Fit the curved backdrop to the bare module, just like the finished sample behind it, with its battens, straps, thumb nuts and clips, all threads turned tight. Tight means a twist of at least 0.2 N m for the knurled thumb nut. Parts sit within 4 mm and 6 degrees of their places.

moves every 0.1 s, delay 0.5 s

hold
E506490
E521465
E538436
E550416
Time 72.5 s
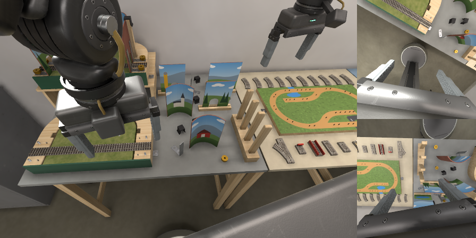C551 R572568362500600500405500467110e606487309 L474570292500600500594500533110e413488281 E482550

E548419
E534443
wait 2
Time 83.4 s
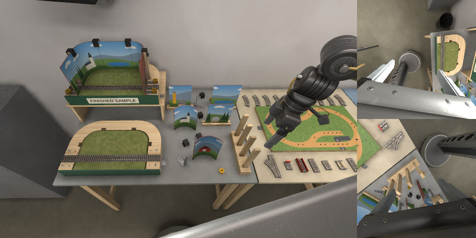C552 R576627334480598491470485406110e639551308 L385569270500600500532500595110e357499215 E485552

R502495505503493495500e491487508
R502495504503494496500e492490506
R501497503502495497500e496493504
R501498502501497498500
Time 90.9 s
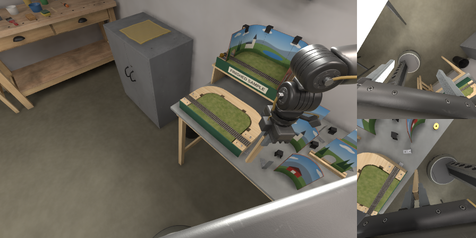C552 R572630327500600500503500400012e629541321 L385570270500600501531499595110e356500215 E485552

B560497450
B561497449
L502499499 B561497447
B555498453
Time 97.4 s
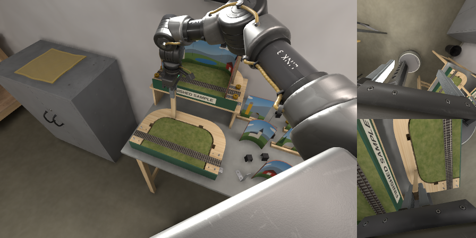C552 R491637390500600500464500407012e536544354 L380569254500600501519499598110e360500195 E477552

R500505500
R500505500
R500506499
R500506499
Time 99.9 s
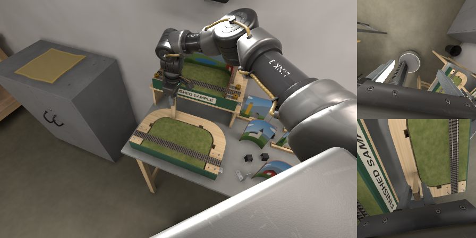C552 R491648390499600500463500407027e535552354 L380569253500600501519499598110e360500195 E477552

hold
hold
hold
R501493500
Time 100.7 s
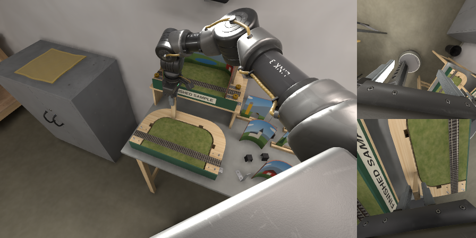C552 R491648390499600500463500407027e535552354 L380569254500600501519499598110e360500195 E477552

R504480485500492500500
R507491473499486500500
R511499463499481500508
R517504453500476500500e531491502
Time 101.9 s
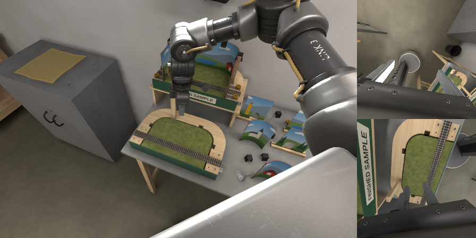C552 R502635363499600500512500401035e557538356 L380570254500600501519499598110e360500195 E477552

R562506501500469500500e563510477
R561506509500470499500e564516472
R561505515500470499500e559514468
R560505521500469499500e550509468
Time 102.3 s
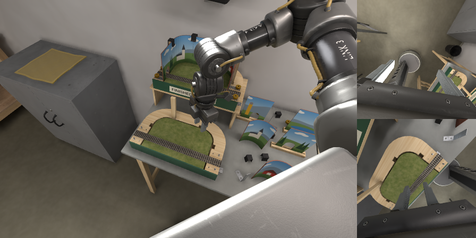C552 R522637347499600500553500415035e575538354 L381570254500600501519499598110e360500195 E477552

R558506525500469500500e540507470
R555506527500469500500e533508473
R555505530501469500500e527509476
R553505532501469500500e519508482
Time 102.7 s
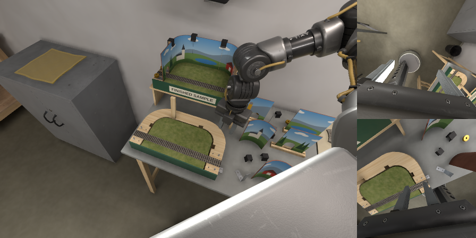C552 R548639347499600500584500446035e602541346 L380570254500600501519499598110e360500195 E477552

R553506534501469499500
R551510535501470499500
R547514535501471500500
R545522535500472500500
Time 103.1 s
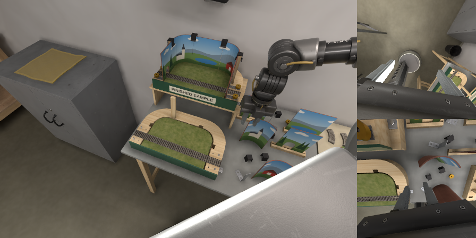C552 R572641357500600499599500487035e620545333 L380569254500600501519499598110e360500195 E477552

R542527534501473499500e484517515
R538528532501475499500
R532527528501478500500
R523524523501483500500e477524517
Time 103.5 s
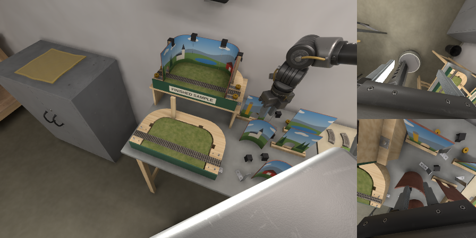C552 R594645371500600500595500530035e626548328 L380569254500600501519499598110e360500195 E477552

R516524516501488499500e479524514
R508520508501494499500
R502515504501497500500
R499508501
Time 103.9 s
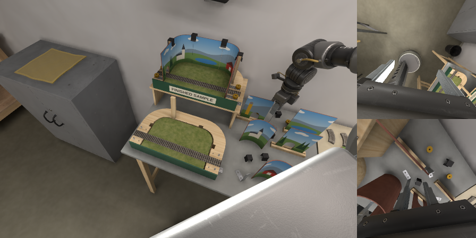C552 R613655385500600499577501564035e620554333 L380569254500600501519499598110e360500195 E477552

hold
hold
R500500500
R500501500
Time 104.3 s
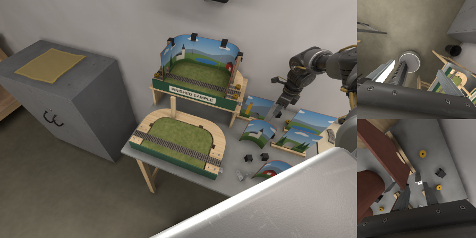C552 R621664392500600500564500577035e612562339 L380569253500600501519499598110e360500195 E477552

R501507502
R501513503500501500500
R501517502
R501517501
R500511500
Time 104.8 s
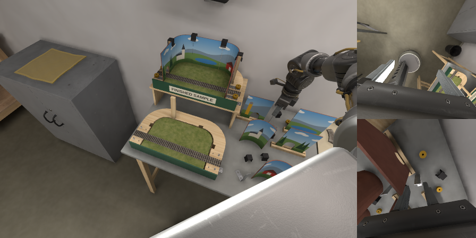C552 R620666393500600500564500577035e611564339 L380569254500600501519499598110e360500195 E477552

hold
hold
R500499500500500500466
hold
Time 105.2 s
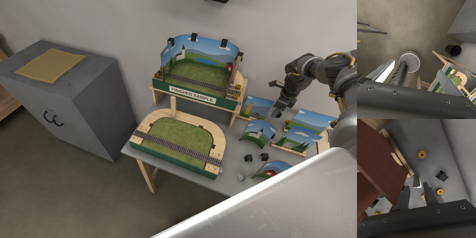C552 R621671393500600500564500577035e608568341 L380569254500600501519499598110e360500195 E477552

hold
hold
hold
R499495500
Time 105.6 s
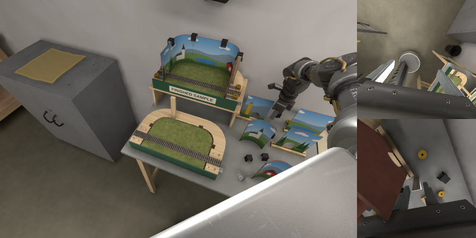C552 R621674393500600500564500577035e606570341 L380569254500600501519499598110e360500195 E477552

R499487500
R500476500
R501468500
R500464499
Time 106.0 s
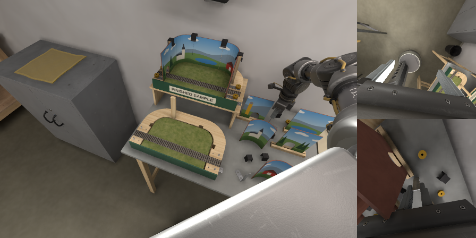C552 R621674393500600500564500577019e606570341 L380569254500600501519499598110e360500195 E477552

R500465499
R500472499
R500482500
R500492500
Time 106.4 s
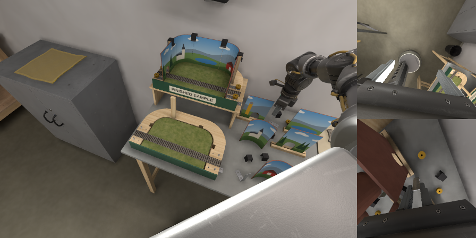C552 R621667393500600500564500577019e609566340 L380569253500600501519499598110e360500195 E477552

hold
R500500500
hold
R499498500
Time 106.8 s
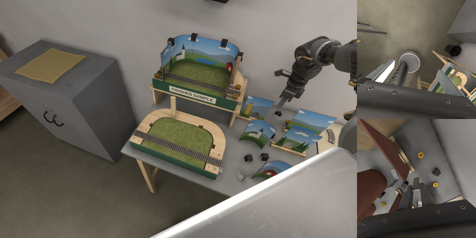C552 R621654393500600500564500577019e614557338 L380569254500600501519499598110e360500195 E477552

R497493498500502500500
R493486496500504500500
R486475492500508500500
R479466487500512500500
R469459481500517500500
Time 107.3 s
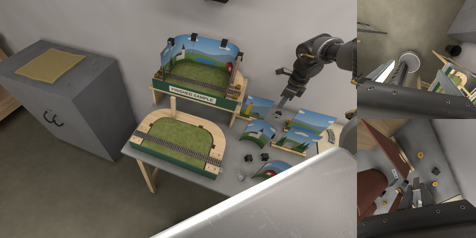C552 R621653393500600500564500577019e614555338 L380569254500600501519499598110e360500195 E477552

R461457477499521500500
R455459476499524500500e510482489
R452464476499526501500e503481495
R446475475499528501500e497482501
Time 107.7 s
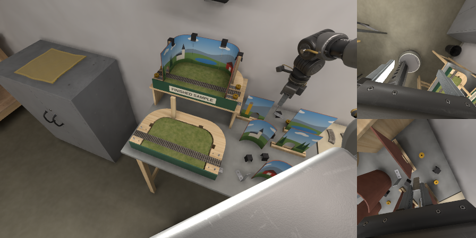C552 R618647391500600500569500573019e618552335 L380569253500600500519499598110e360500194 E477552

R441487475499530500500e489485509
R439496476499532500500e481486516
R438499478499532501500e476489520
R436500480499532501500e468491525
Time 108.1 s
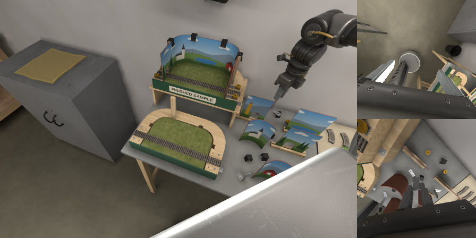C552 R603630383500600501586499550019e624545329 L380569254500600501519499598110e360500195 E477552

R434501482499533501500e462492528
R434501485499532501500e453487529
R434502487499532501500e449487528
R433506490499532500500e444493528
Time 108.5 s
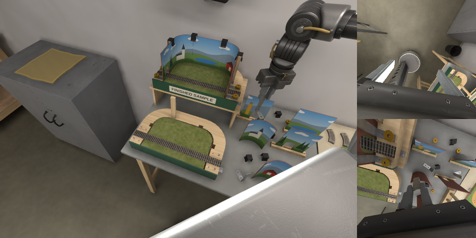C552 R580623373501600501600499510019e621538332 L380569254500600501519499598110e360500195 E477552

R435512492499532500500e441503526
R436517496500531500500e439509523
R437519498500530500500e440512518
R437519501500530501500
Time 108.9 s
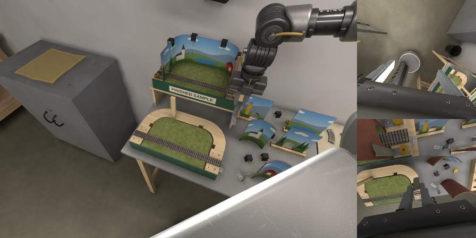C552 R554623365500600501593500464019e606534342 L380569254500600501519499598110e360500195 E477552

R438519502500531501500
R438518505500531500500
R437519507500531500500
R438519509501530500500
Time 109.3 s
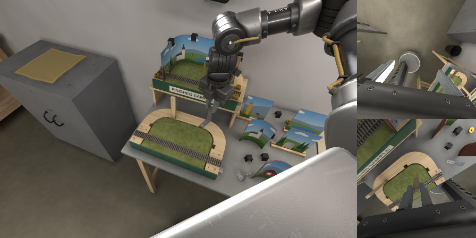C552 R526627361501600500568499426019e581534352 L381570254500600501519499598110e360500195 E477552

R439519511501530501500
R444518513501528501500e441518487
R450517513501525500500e442518482
R461518511501520500500
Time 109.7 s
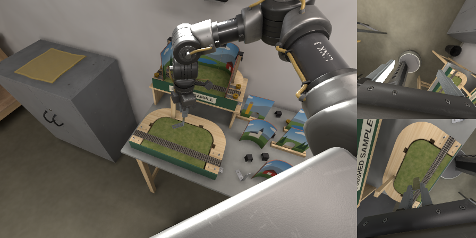C552 R500635362501600499529499404019e554541356 L380569254500600501519499598110e360499195 E477552

R473520508501515500500
R484517507501509501500
R493514504
R499508503500501500500
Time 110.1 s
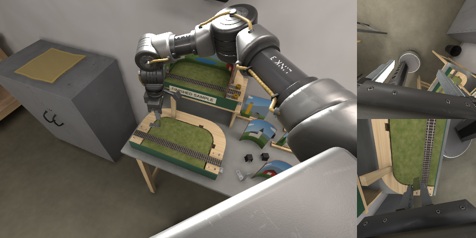C552 R474643365500600499487499401019e529550352 L381569254500600501519499598110e360500195 E477552

hold
hold
hold
hold
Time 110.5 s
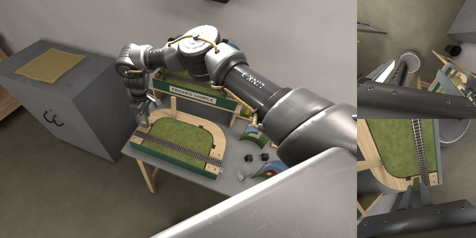C552 R461651368500600500465500406019e513559345 L381570254500600501519499598110e360500195 E477552

R500502500
R500504500500499500500
R500506500
R499505500
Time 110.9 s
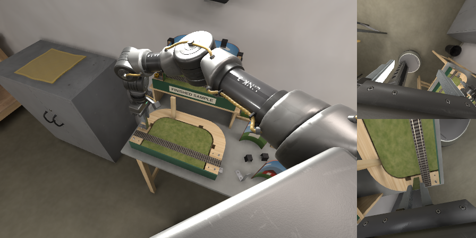C552 R460653369500600500464500407019e510560343 L380570254500600501519499598110e360500195 E477552

R499506499
R500506499
R501506500
R501505500
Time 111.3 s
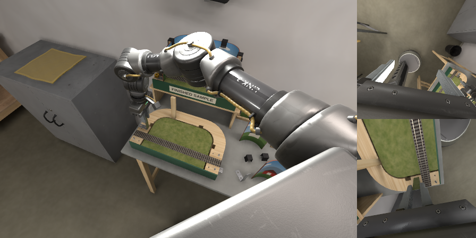C552 R460654369500600500464500407019e510561343 L380570254500600501519499598110e360500195 E477552

R500505500
R500504500
hold
hold
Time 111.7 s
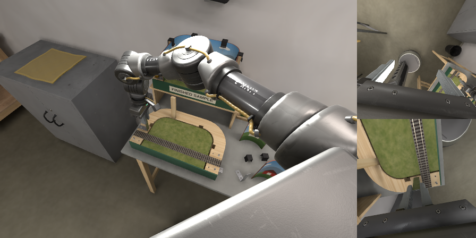C552 R460657369500600500465500406019e509563343 L380570254500600501519499598110e360500195 E477552

hold
R501501500500500500515
R501500500
hold
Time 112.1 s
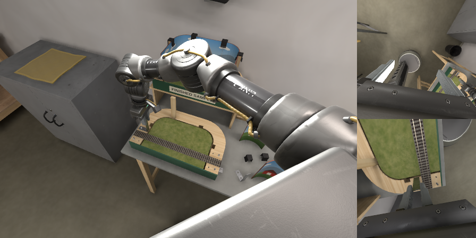C552 R460659369500600500465500406019e509564342 L380570254500600501519499598110e360500195 E477552

hold
hold
hold
hold
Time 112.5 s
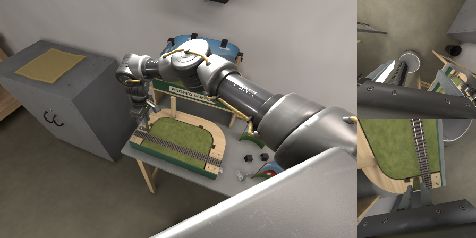C552 R460659369500600500465500406019e509564342 L380570254500600501519499598110e360500195 E477552

R500493500
R500485499
R501476497
R501473492500499500500
R503480482
R504491471500498500500e517490508
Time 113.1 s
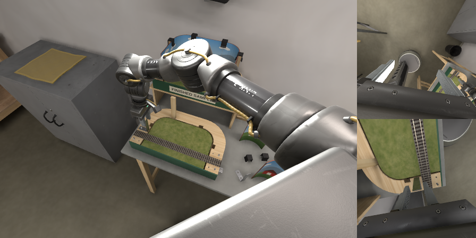C552 R460659369500600500465500406034e509564342 L380570254500600501519499598110e360500195 E477552

R505501458500496500500e515493507
R507508449499495500500e511495505
R508511443499495500500e507503503
R508512439499495500500e501509500
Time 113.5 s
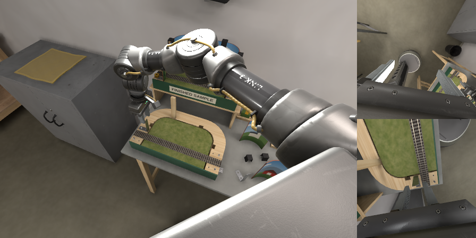C552 R461650367500600500465500406034e512558345 L380570254500600501519499598110e360500195 E477552

R508512438500495500500e498512498
R508512440500495500500e491513495
R508511444499495500500
R506509452499496500500
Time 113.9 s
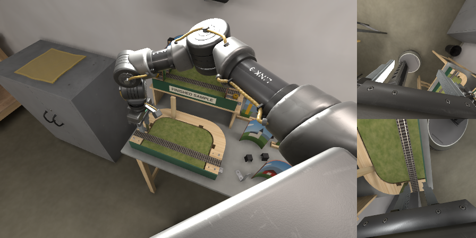C552 R463649352500600500470500405034e518555348 L380569254500600501519499598110e360500195 E477552

R505508459499497500500
R504507467500497499500e485503492
R503504477e485494493
R502503484500499500500e489494495
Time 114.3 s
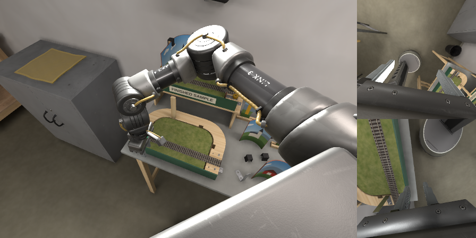C552 R467654326500600501477501403034e517559347 L380569253500600500519499598110e360500195 E477552

R501501492
hold
hold
hold
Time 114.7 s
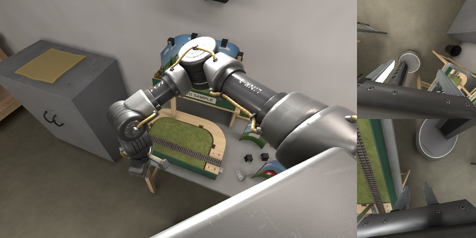C552 R469658309500600500481500402034e512564344 L380569254500600501519499598110e360500195 E477552

hold
B503500505
B507500514
B512500525
